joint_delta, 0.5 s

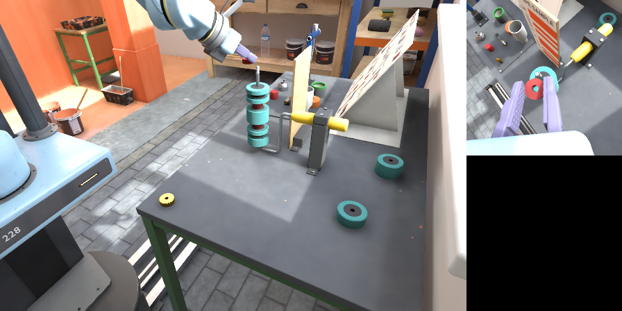R joints -38 23 4 115 124 15 37, 475 414 261, 43 65 -63, 83 -55 0, 25. Torso joints 467. Camera 759 -153 452, -42 70 -58, 87 48 -5

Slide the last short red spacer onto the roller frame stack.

R490533499461503490506475
